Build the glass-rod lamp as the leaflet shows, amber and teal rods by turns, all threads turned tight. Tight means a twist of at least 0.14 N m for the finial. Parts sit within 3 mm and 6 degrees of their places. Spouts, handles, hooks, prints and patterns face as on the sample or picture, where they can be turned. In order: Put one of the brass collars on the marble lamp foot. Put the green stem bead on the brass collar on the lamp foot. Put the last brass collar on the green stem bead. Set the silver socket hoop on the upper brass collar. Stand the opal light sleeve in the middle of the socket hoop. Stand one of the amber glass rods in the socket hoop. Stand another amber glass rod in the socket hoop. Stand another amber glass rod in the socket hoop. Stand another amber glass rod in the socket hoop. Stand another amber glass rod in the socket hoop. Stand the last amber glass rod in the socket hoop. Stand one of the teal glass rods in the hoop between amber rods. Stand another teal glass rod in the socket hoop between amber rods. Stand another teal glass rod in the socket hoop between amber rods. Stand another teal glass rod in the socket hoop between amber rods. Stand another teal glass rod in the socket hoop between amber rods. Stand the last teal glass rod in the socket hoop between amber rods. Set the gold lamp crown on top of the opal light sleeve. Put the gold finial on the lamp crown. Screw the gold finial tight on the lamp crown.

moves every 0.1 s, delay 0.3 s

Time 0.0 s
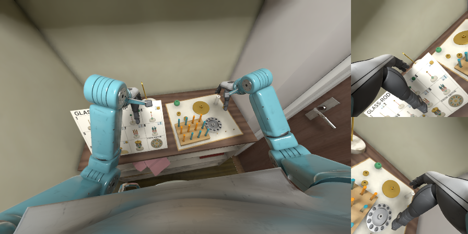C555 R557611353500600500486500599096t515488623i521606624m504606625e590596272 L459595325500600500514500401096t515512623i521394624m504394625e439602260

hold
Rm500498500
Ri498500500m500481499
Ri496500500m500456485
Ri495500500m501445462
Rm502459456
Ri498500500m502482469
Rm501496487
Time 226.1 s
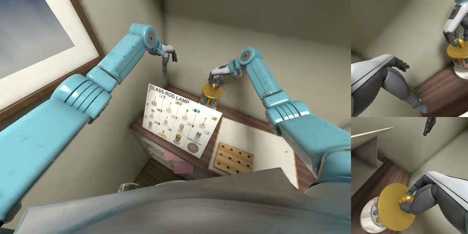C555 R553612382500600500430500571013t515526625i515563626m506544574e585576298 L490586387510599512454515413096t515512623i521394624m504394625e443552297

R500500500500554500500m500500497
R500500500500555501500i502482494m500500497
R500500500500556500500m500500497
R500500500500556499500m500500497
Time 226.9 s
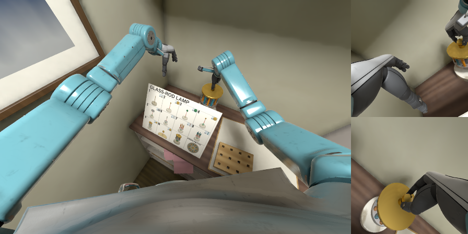C555 R554612382500600500566500576009t515529624i515563625m506544568e567583298 L490586387509599512454515413096t515512623i521394624m504394625e443552297

R500500500500535500500
R500500499500518500500
Rt502518495m500501498
hold
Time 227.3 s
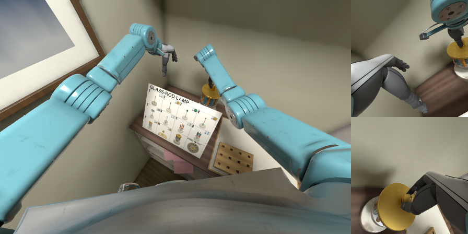C555 R554612382500600500598500519009t515529624i515562625m506544564e551570307 L490586387510599512454515413096t515512623i521394624m504394625e443552297

hold
R499500500500498500500t501510497i502490497
R500500500500495500500t500501500i500499500m500499501
R500500500500485500500t500499500i500501500
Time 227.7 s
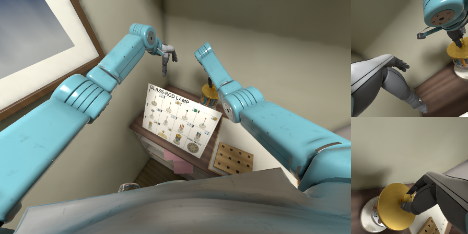C555 R554612382500600500599500515010t515529624i515562625m506545563e549569307 L490586387510599512454515413096t515512623i521394624m504394625e443552297

R500500500500474500500t500498500i500501500
R500500500500461500500t500498500i500501500e535529482
R500500501500450500500t500497500i500502500
R500500500500445500500t500497500i500503500
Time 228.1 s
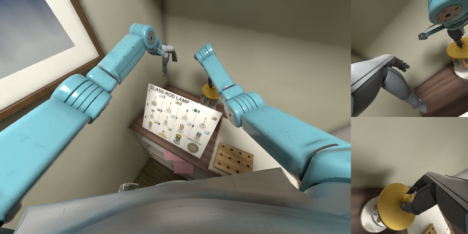C555 R554612382500600500593500536012t515527624i515565626m506544563e554576304 L490586387510599512454515413096t515512623i521394624m504394625e443552297

R500500500500445500500
R500500500500445501500t500499500i500502500m500500503
R500500501499445501500t500501500i500502500m500500506
R500500501500445501500t500501500m500500506
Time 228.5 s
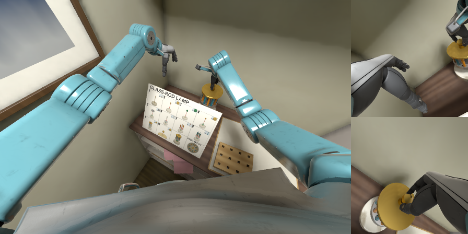C555 R553612382501600500541500591017t515524624i515567626m506544563e573585296 L490586387510599512454515413096t515512623i521394624m504394625e443552297

R500499501500445502500m500500504
R501499501500445501500m500501503
R501498501500449501500t500503500i500496500m500500505
R500499501500469502500t500505500i500494500
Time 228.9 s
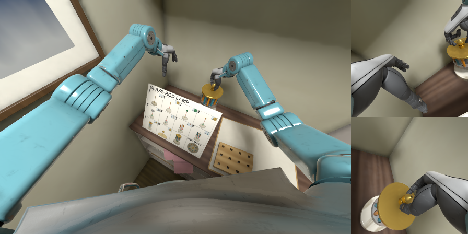C555 R553613382501600500461501592017t515525624i515569626m506544570e585581294 L490586387510599512454515413096t515512623i521394624m504394625e443552297

R499499501500491501500i500494500
R500500500500502500500t500499500i500494500
R500500500500504500500t500503499i500495499
R500500500500504500500t501513497i502487496m500500498
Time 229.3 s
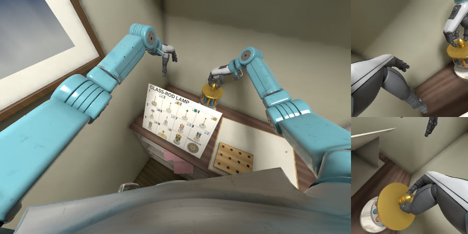C555 R553612382500600500423500564013t515527625i515565626m507544574e584574299 L490586387510599512454515413096t515512623i521394624m504394625e443552297

R501500500500506500500t502518495i503484494m500500497
R501500500500511500500t501511498i501491497m500500497
R500500500500517500500i501491497m500500497
R500500500500527500500m500500497
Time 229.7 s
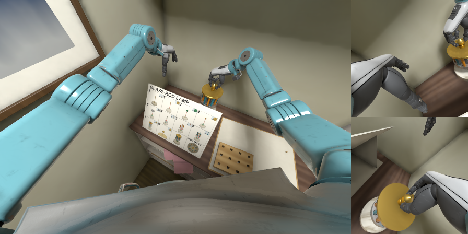C555 R553612382500600500427500569010t515528624i516563626m507544573e585575298 L490586387510599512454515413096t515512623i521394624m504394625e443552297

R500500500500536500500m500500497
R500500500500539500500t501511497i502489497m500500497
R500500500500540500500t501513496i502486496m500500497
R500500500500540500500t501515496i502484495m500500497
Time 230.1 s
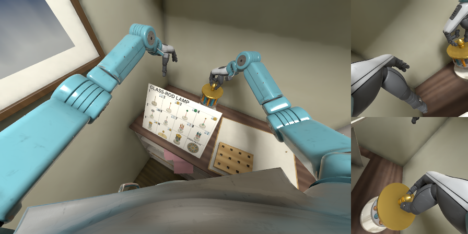C555 R553612382500600500458500591011t515528624i515563625m507544569e586580294 L490586387510599512454515413096t515512623i521394624m504394625e443552297

R500500500500540500500t502517495i503482494m500500497
R500500500500540500500t502515496i503484495m500500497
R500500500500540499500t501512497i502487496
R500500500500540499500t501514496i502485495m500501498
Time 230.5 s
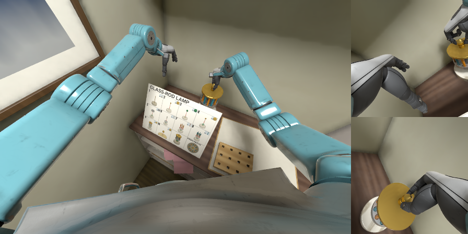C555 R553612382500600500516500599010t515529624i515563625m507544565e579584294 L490586387510599512454515413096t515512623i521394624m504394625e443552297

R500500500500540500500t501517495i502482494
R500500500500540500500t501519494i503480493
R500500500500540499500t502521493i504478492
R500500500500540499500i504479492
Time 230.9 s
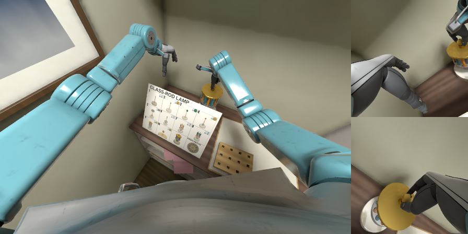C555 R554612382499600500569500572010t515529624i515563625m507545563e566582299 L490586387509599512454515413096t515512623i521394624m504394625e443552297

R500500500500537500500
R500500500500523500500
hold
Rt503518494i502482493
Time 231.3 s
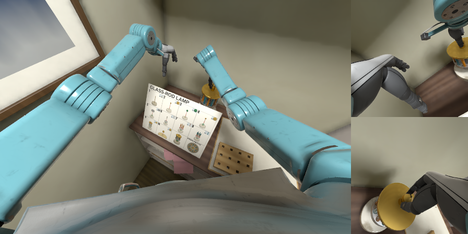C555 R554612382500600500598500522010t515529624i516563625m507545563e551571307 L490586387510599512454515413096t515512623i521394624m504394625e443552297

Rt502511497i501488496
Rt501507498i500493498
R500500501500498500500t500503500i500497500
R500500500500495500500t499500500i501500500
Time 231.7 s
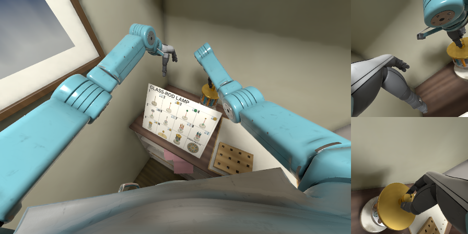C555 R554612382500600500599500515010t515529624i516563625m507545563e549569308 L490586387510599512454515413096t515512623i521394624m504394625e443552297

R500500500500486500500t500499500i501501500
R500500501500474500500t500499500i501501500e524524488
R500500501500461500500t500498500i500502500
R500501500500450500500t500496500i500503500
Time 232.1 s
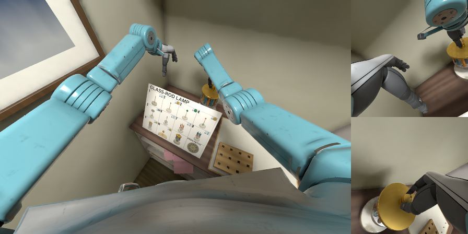C555 R554612382500600500597500525013t515527624i516565626m507545563e552572306 L490586387510599512454515413096t515512623i521394624m504394625e443552297

R500501499500445500500
R500500500500445500500t500499500i500503500m500499504e547511482
R500499500499445501500i499502500m500499506
R500500500499444501500m500500506
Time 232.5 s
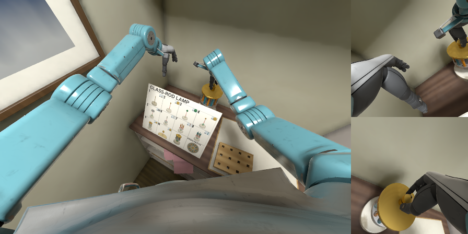C555 R553613382501600500559500581018t515524624i516567626m507545563e568584298 L490586387510599512454515413096t515512623i521394624m504394625e443552297

R501499501500444501500m499500506
R501499501500445501500m499500505
R501499501500445502500m500500502
R500499501500449502500t500503500i500495500m500500503
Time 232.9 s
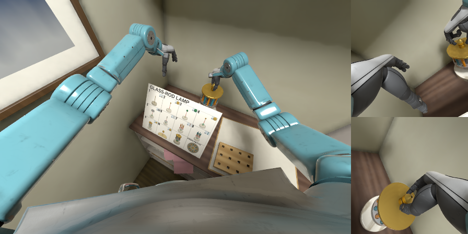C555 R553612382502600499480501598018t515524624i515569626m507544570e584582294 L490586387510599512454515413096t515512623i521394624m504394625e443552297

R500498501500470501500t500506500i500493500
R499499501500491501500i500493500
R500500500500502500500t500500499i500493500
R500500500500504500500t501508498i501491497m500500499
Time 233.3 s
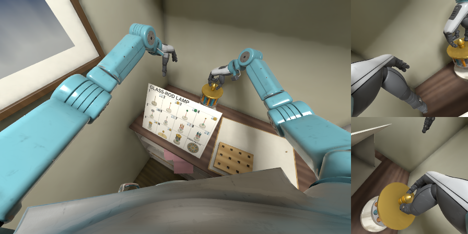C555 R553612382500600500423500564014t515526625i516566626m506544574e585573299 L490586387510599512454515413096t515512623i521394624m504394625e443552297

R501501500500504500500t502517495i503483494m500500497
R501500500500505500500t503524493i504478491
R501500500500511500500m500500497
R500500500500518500500t502523493i503478491m500500497
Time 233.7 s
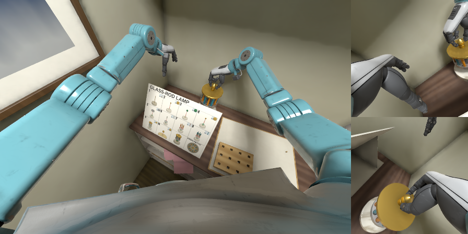C555 R553612382500600500426500567011t515527624i516563626m506544573e586574299 L490586387510599512454515413096t515512623i521394624m504394625e443552297

R500500500500527500500m500500497
R500500500500535500500m500500497
R500500500500539500500
R500500500500540500500m500500497
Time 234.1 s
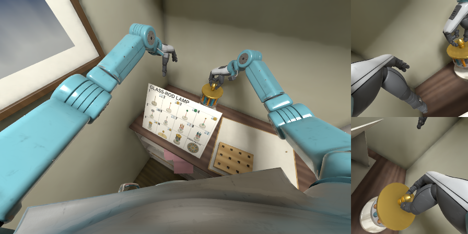C555 R553612382500600500446500584010t515528624i516562626m506544569e587577296 L490586387510599512454515413096t515512623i521394624m504394625e443552297

R500500500500540500500
R500500500500540500500t503522492m500500497
R500500500500540500500
R500500500500540500500m500501498
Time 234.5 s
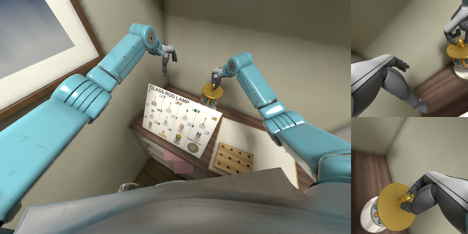C555 R553612382500600500501500600010t515528624i516562626m506544566e583582294 L490586387510599512454515413096t515512623i521394624m504394625e443552297

R500500500500540499500
R500500500500540499500
R499500500500540500500
R500500500500540500500
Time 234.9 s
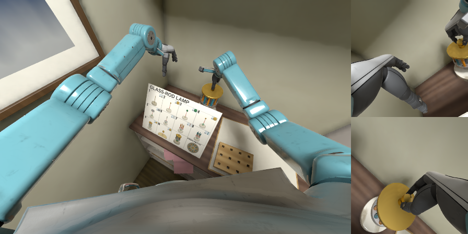C555 R554612382500600500557500582010t515528624i516562625m506545564e571583298 L490586387509599512454515413096t515512623i521394624m504394625e443552297

R500500500499540500500
R499500500499537500500
R499500500500523499500
R499500500500509499500
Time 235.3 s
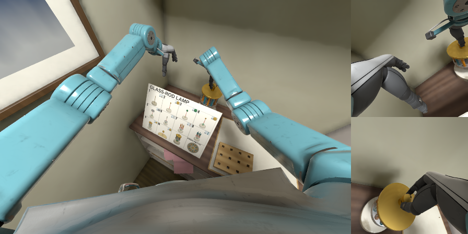C555 R554612382499600500594500535011t515528624i516562625m506545563e556575305 L490586387509599512454515413096t515512623i521394624m504394625e443552297

hold
hold
hold
hold
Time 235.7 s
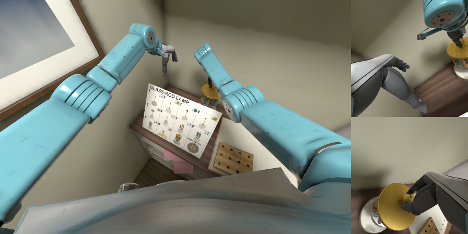C555 R554612382501600500599499515010t515529624i516562625m506545563e550568308 L490586387510599512454515413096t515512623i521394624m504394625e443552297

R500500500500498500500t502511497i501489496
R500500500500494500500t500499500i500499500
R500500500500485500500i500501500
R500500501500475501500t500498500i501501500
R500500501500461501500t500498500i501501500
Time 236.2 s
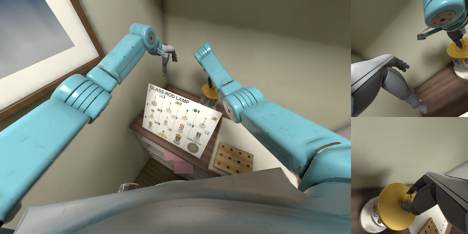C555 R554612382501600500598499519012t515528624i515564626m506545563e551570307 L490586387510599512454515413096t515512623i521394624m504394625e443552297

R500500500500450500500t500497500i500502500e545527479
R500500499500446500500t500497500i500503500
R500500500500445500500t500499500
R500500501500445501500i500503500m500499504
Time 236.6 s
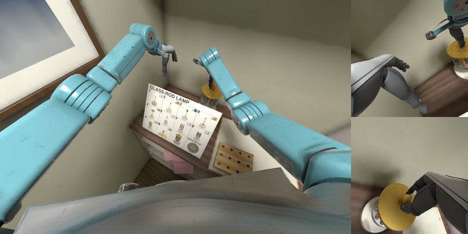C555 R554612382500600500574500567015t515525624i516566626m506545563e565581300 L490586387510599512454515413096t515512623i521394624m504394625e443552297

R500500500500445501500m500498507
R500499500500444501500i499501500m500498508
R501500501499445501500m500500506
R501499502500446501500m500500502
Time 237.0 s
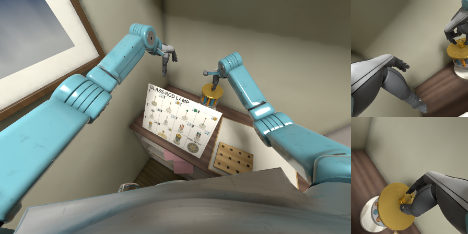C555 R553612382501600500501500600017t515524624i516569626m506544567e582583294 L490586387510599512454515413096t515512623i521394624m504394625e443552297

R500499501500450501500t500501501i500496500m500501503
R500499501500469501500t500504501i500493500
R500499500500490501500t500504500
R500500500500501500500t500506500i500493500
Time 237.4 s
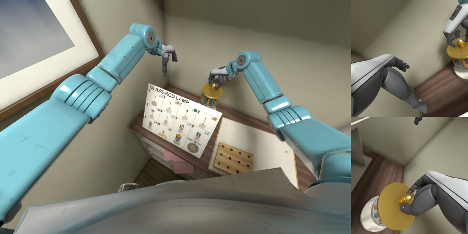C555 R553612382501600500429501571017t515524624i515569626m506543573e586575298 L490586387510599512454515413096t515512623i521394624m504394625e443552297

R500500500500504500500t501505499i501494499
R500500500500504500500t501513496i502486495m500500497
R501500500500505500500t503521493i504479492
R500500500500510500500t503523492i504477491m500500497
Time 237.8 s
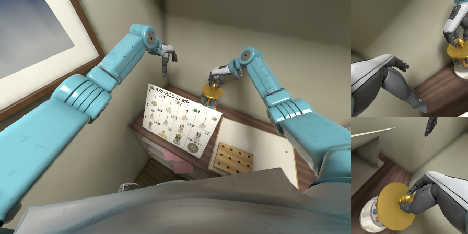C555 R553612382500600500425500566012t515527625i515564627m506544574e585573299 L490586387510599512454515413096t515512623i521394624m504394625e443552297

R500500500500517500500t503523493m500500497
R500500499500526500500i503477491m500500497
R500500499500535500500t505523493m500500497
R500500500500539500500t506520494i502479492m500500497
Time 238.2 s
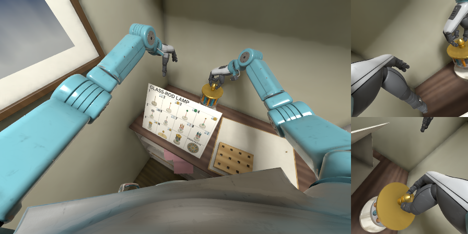C555 R553612382500600500436500576010t513528624i516563626m507544571e586576297 L490586387510599512454515413096t515512623i521394624m504394625e443552297

R500500500500540500500t506517495i501482494m500500497
R500500500500540500500t507517495m500500497
R501500500500540500500m500500497
R501500500500540500500t507519494i503482493m500500497
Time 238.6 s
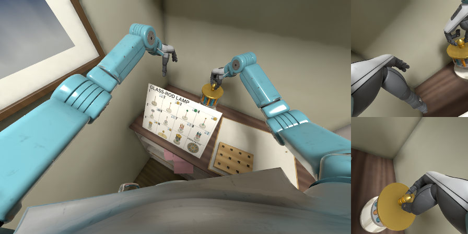C555 R553612382500600500485500599010t512529624i516562626m507544567e585581294 L490586387510599512454515413096t515512623i521394624m504394625e443552297

R500500500500541499500t507521493i503480492m500501498
R500500500500541499500t508523492i503478491
R500500500500489500500
Rt510523493i504479492
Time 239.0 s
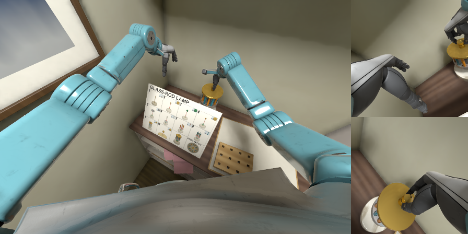C555 R553612382500600500543500590010t512529624i516562625m507544563e574583296 L490586387509599512454515413096t515512623i521394624m504394625e443552297

hold
hold
Rt503523493
Rt502515496i501485495
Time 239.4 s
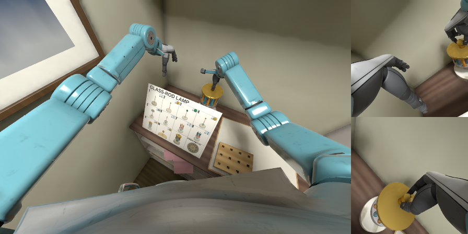C555 R553612382500600500535500594011t517528624i516562625m507545563e575584296 L490586387509599512454515413096t515512623i521394624m504394625e442552297

R499500500500498501500t501504499i500496499
R499500500500493501500t500499500i500501500
R499500500500483500500t501499500i501501500
R498500500500473500500t501498500i501501500
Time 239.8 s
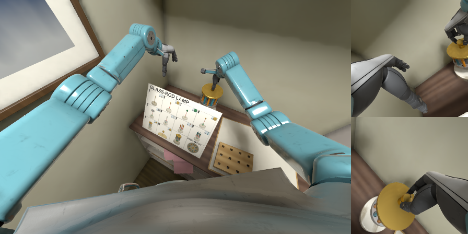C555 R554612382500600500534500594011t516528625i516563626m507545563e576584295 L490586387509599512454515413096t515512623i521394624m504394625e443552297

R499500500501464500500t501498500i501501500
R500500500501459500500t500496500i500503500
R500500500500458501500t500498500i500504500m500500501
R500499501500463501500t499499500i499503500m500499505
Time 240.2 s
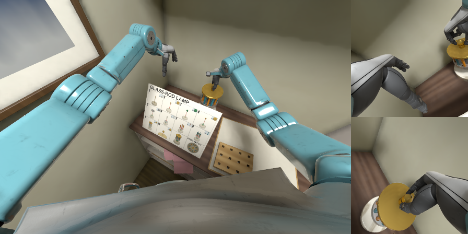C555 R553612382500600500497500600015t517525625i517565626m507545563e583583294 L490586387510599512454515413096t515512623i521394624m504394625e443552297

R500499501501478500500t499501500m500500506
Rm500500506
Rm500500506
Rm500499505
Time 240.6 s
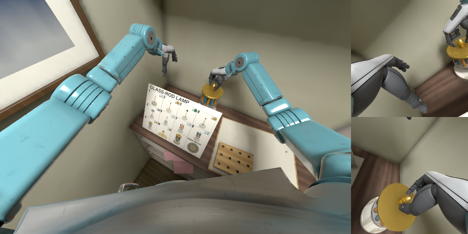C555 R553612382500600501449499586018t516524625i516569626m507544567e587578295 L490586387510599512454515413096t515512623i521394624m504394625e443552297

Rm499500502
R501501499i499500500m499500501
R502501498t499505500i499495500m500500501
Rt499506500i499493500
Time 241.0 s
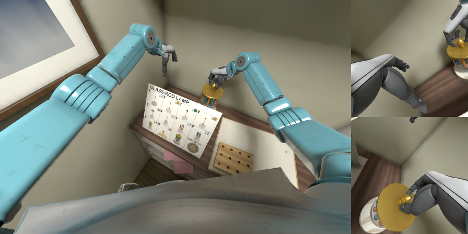C555 R553612382500600501449499586017t516524625i516569626m506544573e587578295 L490586387510599512454515413096t515512623i521394624m504394625e443552297

Ri500493500
Rt500502500i500495499
R500500500499500500500t502516495i503482494m500500498
Rt504529489i506470487m500500497
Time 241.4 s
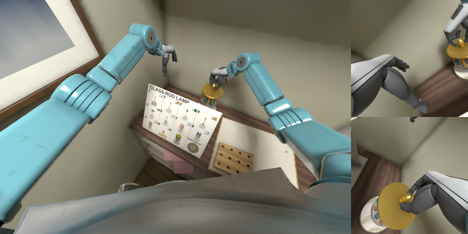C555 R553612382500600501449499586012t515528625i515566627m507544574e588578295 L490586387510599512454515413096t515512623i521394624m504394625e443552297

Rt504536483i507463481m500500497
R499500499500503500500m500500497
R499499499500507500500t504536484i508463482m500500497
R498499499500510500500t505535484i507463481m500500497
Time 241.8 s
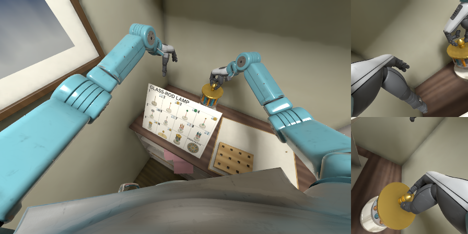C555 R554613382500600500449500586009t515530624i515564626m507544571e587578295 L490586387510599512454515413096t515512623i521394624m504394625e443552297

R498499499500512500500m500500497
R499499499500514500500
R499500500500514501500t508535484m500500497
R499500500500514500500i507464482m500500497
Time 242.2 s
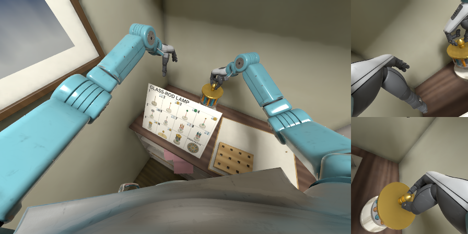C555 R554613382500600500461500592008t512531624i515563626m507544568e587579294 L490586387510599512454515413096t515512623i521394624m504394625e443552297

R500499500500512500500t508531487i506469485m500500497
R500499500500507500500t508527490i504473489m500500497
Rt509523492i504476491m500501498
Rt510527490i504473489
